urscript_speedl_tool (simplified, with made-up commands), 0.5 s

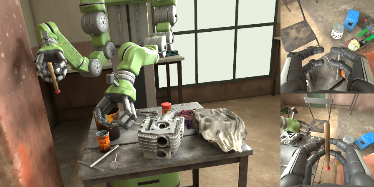R -316 129 724, 27 58 -77, -95 0 -33, 7, tips 18 -11 146, 18 12 146, -18 12 145, -18 -11 145. L -111 271 561, -30 73 -61, -90 0 44, 14, tips 19 15 130, 18 -15 130, -18 -15 131, -18 15 130. Base. Camera 398, -3 29 96, 100 9 0

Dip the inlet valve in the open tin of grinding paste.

right: speedl(in_tool([0.000, 0.000, 0.000, 0.00, 0.00, 0.00]), a=5)
right: rq_move(255)
right: set_thumb([0.000, 0.000, 0.000])
right: set_index([0.000, 0.000, 0.000])
right: set_middle([0.000, 0.000, 0.000])
right: set_ring([0.000, 0.000, 0.000])
left: speedl(in_tool([0.002, 0.010, 0.021, -0.02, 0.03, 0.02]), a=5)
left: rq_move(227)
left: set_thumb([0.000, 0.000, 0.000])
left: set_index([0.000, 0.000, 0.000])
left: set_middle([0.000, 0.000, 0.000])
left: set_ring([0.000, 0.000, 0.000])
set_base([0.000, 0.000, 0.000])
